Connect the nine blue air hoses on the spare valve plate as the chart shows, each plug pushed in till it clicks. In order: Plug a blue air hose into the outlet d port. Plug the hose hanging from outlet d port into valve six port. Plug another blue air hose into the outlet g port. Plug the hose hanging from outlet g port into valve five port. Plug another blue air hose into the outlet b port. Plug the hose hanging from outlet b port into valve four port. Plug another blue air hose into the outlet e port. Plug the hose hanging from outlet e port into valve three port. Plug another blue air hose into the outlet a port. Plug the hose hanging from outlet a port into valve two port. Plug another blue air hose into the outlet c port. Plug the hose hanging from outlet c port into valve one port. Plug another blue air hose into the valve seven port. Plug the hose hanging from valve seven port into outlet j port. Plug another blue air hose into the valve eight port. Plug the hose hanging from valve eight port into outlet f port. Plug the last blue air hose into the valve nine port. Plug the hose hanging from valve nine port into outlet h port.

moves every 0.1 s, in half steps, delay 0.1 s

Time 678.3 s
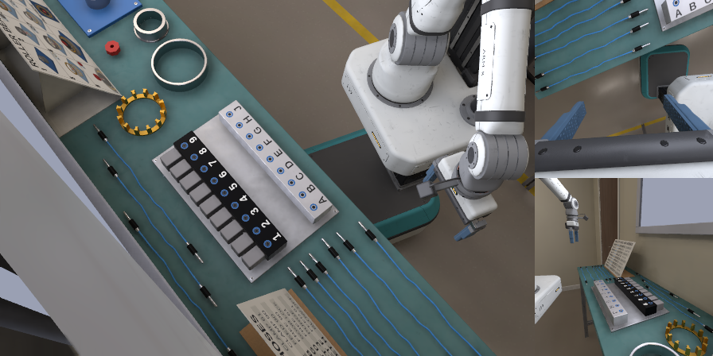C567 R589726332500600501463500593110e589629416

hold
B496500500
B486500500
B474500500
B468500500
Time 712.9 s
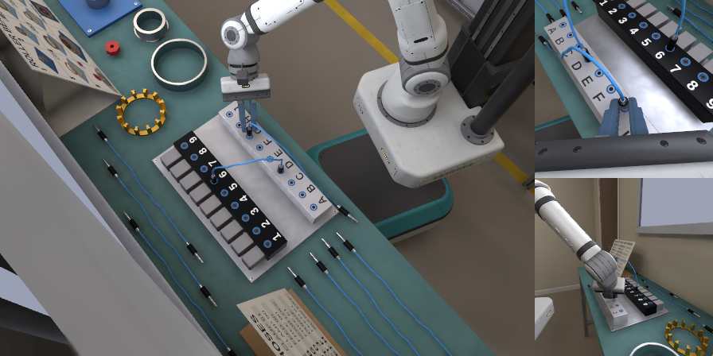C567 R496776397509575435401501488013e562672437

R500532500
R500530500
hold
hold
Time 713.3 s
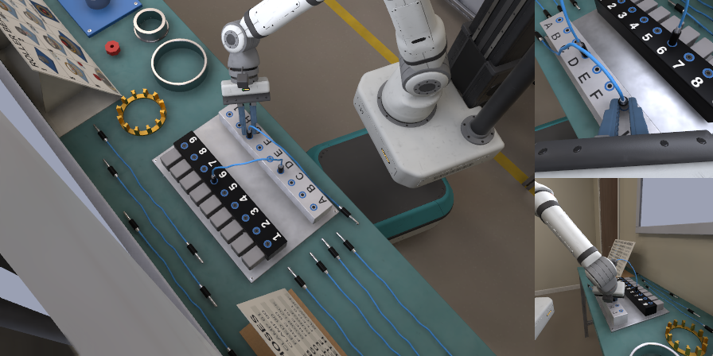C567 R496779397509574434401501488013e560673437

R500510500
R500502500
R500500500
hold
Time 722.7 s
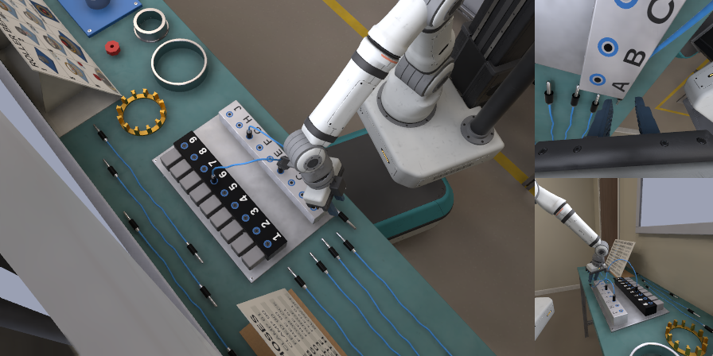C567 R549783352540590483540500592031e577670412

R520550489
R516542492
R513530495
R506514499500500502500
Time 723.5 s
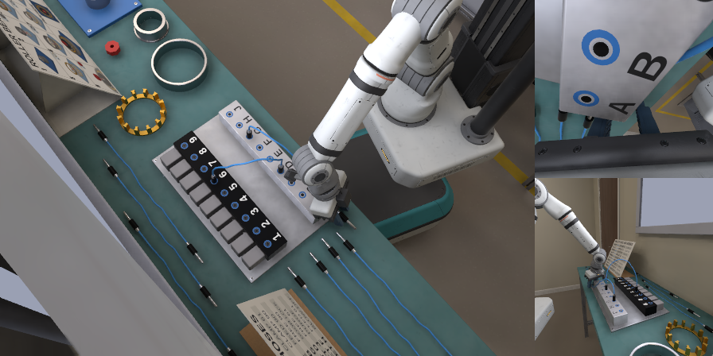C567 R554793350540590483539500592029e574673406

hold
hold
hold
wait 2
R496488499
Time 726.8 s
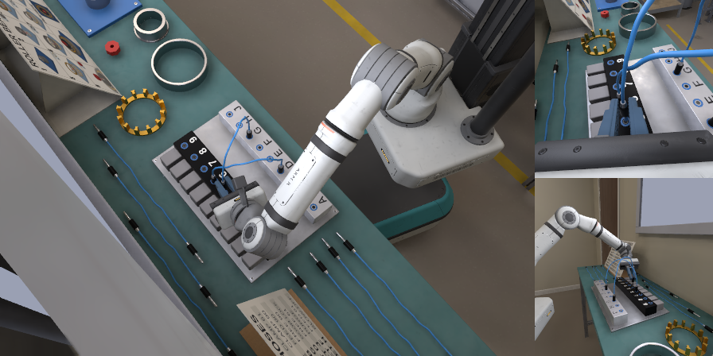C567 R482769361460556572587499549013e558693383

R500514500
R500516500
R500516500
hold
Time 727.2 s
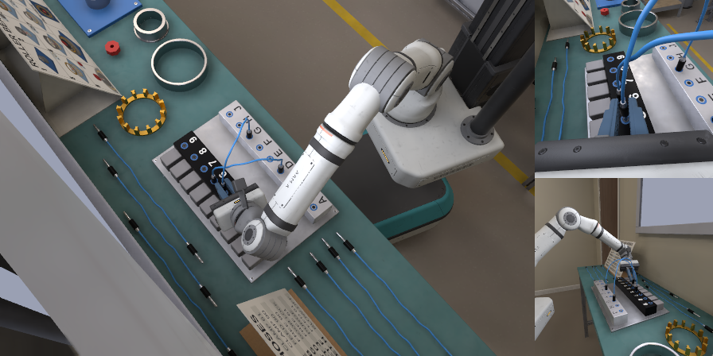C567 R481772361460556572587500549013e557694382

hold
hold
R500510502
R500520502
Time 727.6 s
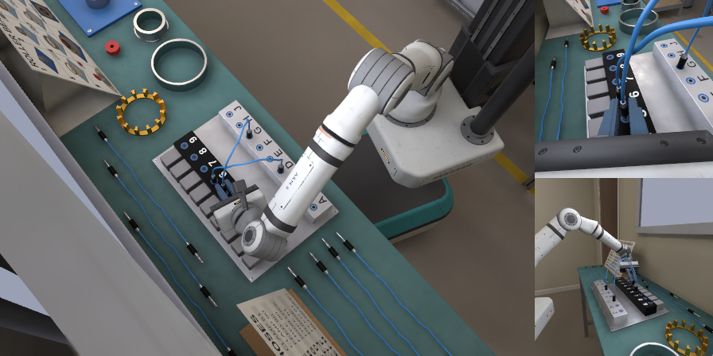C567 R481773361460556572587500549013e557694381

R500528500
R500528500
R500530500
R500530500
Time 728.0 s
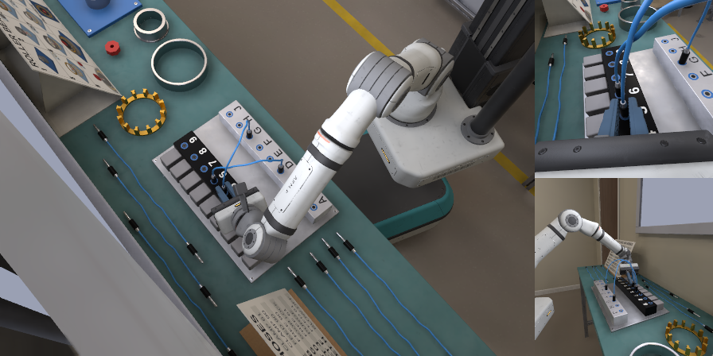C567 R482777361459556572587500549013e556696380

R500522502
hold
R500508502
R500500502
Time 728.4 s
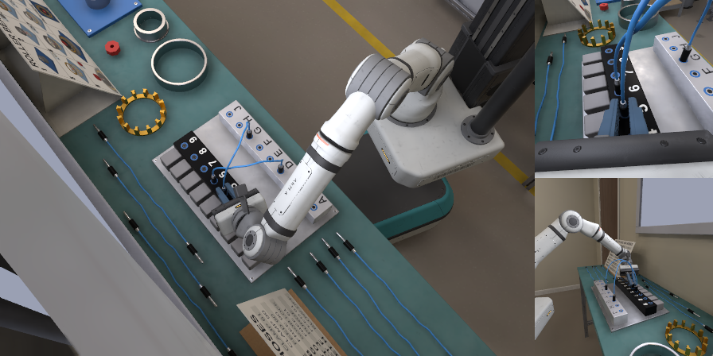C567 R482778361459555572587500549013e556697380

R500498502
hold
hold
R500496500500500500514
R500496500500500500512
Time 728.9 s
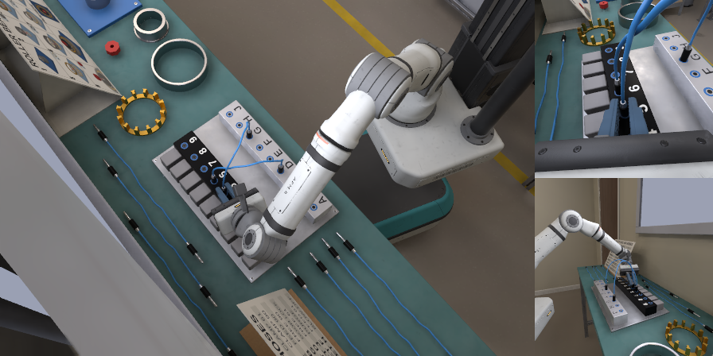C567 R481778361460556572587500549013e556696380

hold
hold
hold
hold
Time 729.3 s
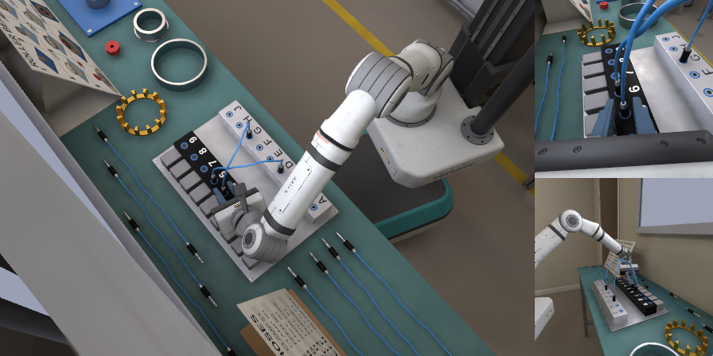C567 R481777361460556572587500549025e556696380

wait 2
R509488485
R521478468501498498500
R541476451510484481500
R556482445519468462500
R566490442528454448500
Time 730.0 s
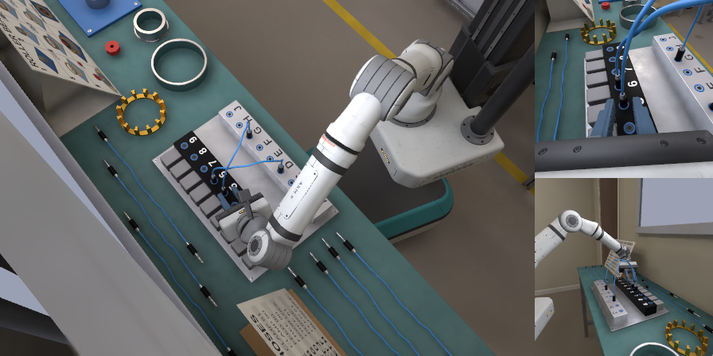C567 R486774355459557572585494553025e558696378

R569498446534448438500
R565504449535444435500
R563506453537442435500
R560504458537442435500
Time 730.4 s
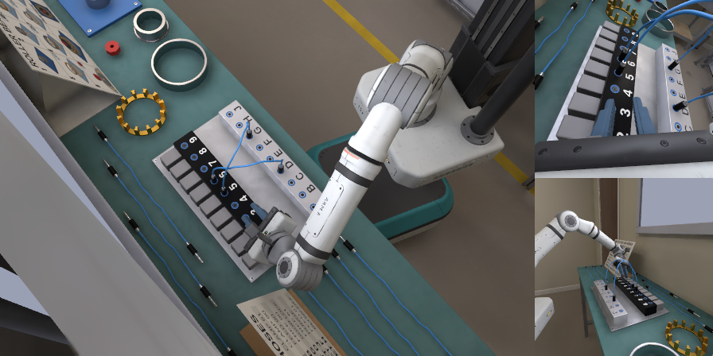C567 R499773344458558570550451571025e566696374

R558506459537442435500
R556506459538440437500
R556506459538440437500
R556504461538440439500
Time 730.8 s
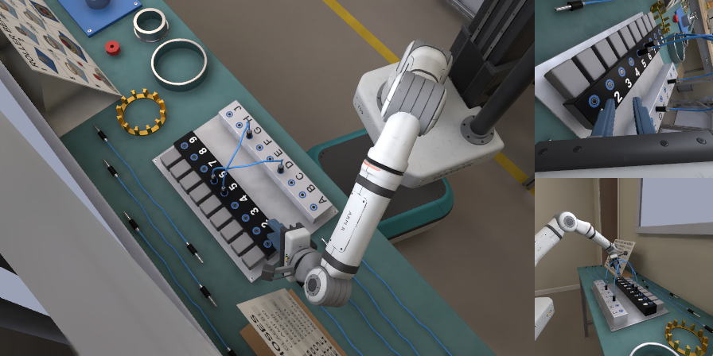C567 R511774335456560567491423563025e572696370

R554504462538440439500
R554504460540438438500
R556506459540438438500
R558506459541438440500
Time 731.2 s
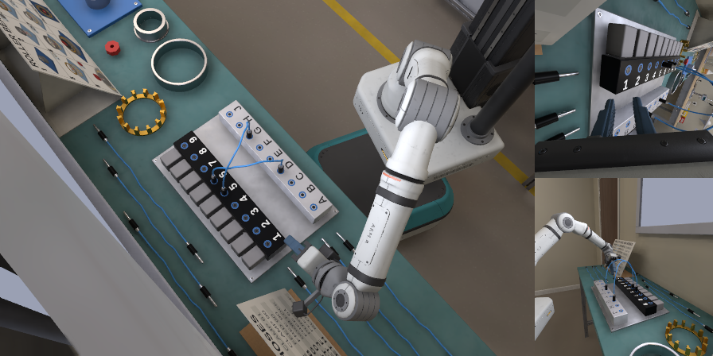C567 R524775326454562564431430519025e579697366

R559506456541438442500
R563506453541438442500
R566510452541438442500
R567514454538440447500
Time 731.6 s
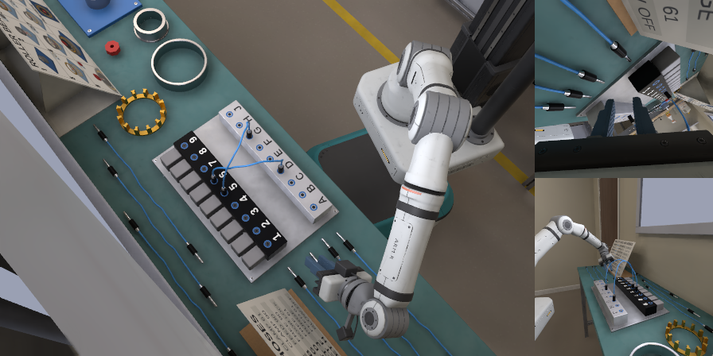C567 R535777318453563562412460473025e584700363

R562524460534448454500
R534534481521466470500
R505536505511484485500
R491524513
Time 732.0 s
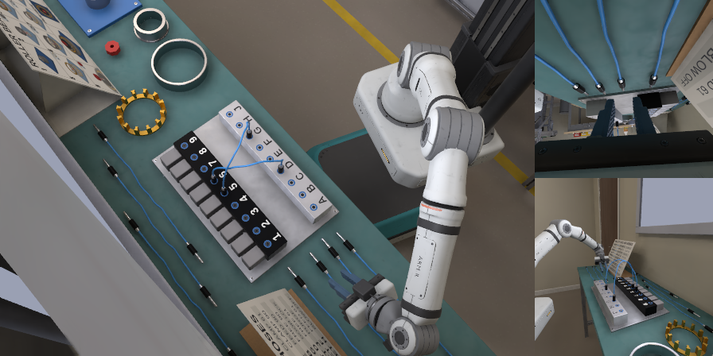C567 R546782310451564559422499437025e589704358

hold
hold
hold
hold
